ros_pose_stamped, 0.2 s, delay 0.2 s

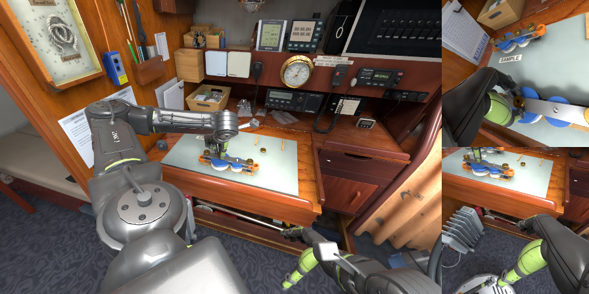R 282 141 63, -42 30 -86, 73 67 -12, 96, tips 15 -12 123, 21 106 124, 4 106 125, -13 107 122, -28 104 102. L 333 537 71, 1 0 -100, -19 -98 0, 22, tips 15 -27 124, 23 -64 125, 7 -65 125, -10 -40 66, -21 -39 60. Base. Head 59 38. Camera 64 77 529, 40 67 -62, 86 -51 0
right_pose: {position: {x: 0.2816, y: 0.1410, z: 0.0633}, orientation: {x: -0.403, y: -0.876, z: -0.051, w: 0.262}}
right_gripper: {position: 0.0960}
right_thumb: {thumb_x: 0.0150, thumb_y: -0.0120, thumb_z: 0.1231}
right_index: {index_x: 0.0211, index_y: 0.1057, index_z: 0.1242}
right_middle: {middle_x: 0.0040, middle_y: 0.1063, middle_z: 0.1253}
right_ring: {ring_x: -0.0125, ring_y: 0.1067, ring_z: 0.1216}
right_little: {little_x: -0.0281, little_y: 0.1044, little_z: 0.1022}
left_pose: {position: {x: 0.3325, y: 0.5367, z: 0.0712}, orientation: {x: 0.995, y: -0.098, z: 0.003, w: 0.002}}
left_gripper: {position: 0.0219}
left_thumb: {thumb_x: 0.0149, thumb_y: -0.0274, thumb_z: 0.1241}
left_index: {index_x: 0.0234, index_y: -0.0636, index_z: 0.1255}
left_middle: {middle_x: 0.0066, middle_y: -0.0650, middle_z: 0.1250}
left_ring: {ring_x: -0.0099, ring_y: -0.0403, ring_z: 0.0658}
left_little: {little_x: -0.0211, little_y: -0.0394, little_z: 0.0598}
base: {forward: 0.0000, left: 0.0000, turn_left: 0.000}
head: {pan: 1.037, tilt: 0.672}

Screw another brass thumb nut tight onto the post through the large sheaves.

right_pose: {position: {x: 0.2816, y: 0.1410, z: 0.0635}, orientation: {x: -0.402, y: -0.875, z: -0.051, w: 0.263}}
left_pose: {position: {x: 0.3321, y: 0.5368, z: 0.0710}, orientation: {x: 0.999, y: -0.032, z: -0.002, w: 0.000}}
left_gripper: {position: 0.0035}
left_thumb: {thumb_x: 0.0157, thumb_y: -0.0354, thumb_z: 0.1220}
left_index: {index_x: 0.0235, index_y: -0.0601, index_z: 0.1243}
left_middle: {middle_x: 0.0061, middle_y: -0.0627, middle_z: 0.1238}
left_ring: {ring_x: -0.0099, ring_y: -0.0403, ring_z: 0.0628}
left_little: {little_x: -0.0212, little_y: -0.0394, little_z: 0.0568}
base: {forward: 0.0001, left: -0.0001, turn_left: 0.000}
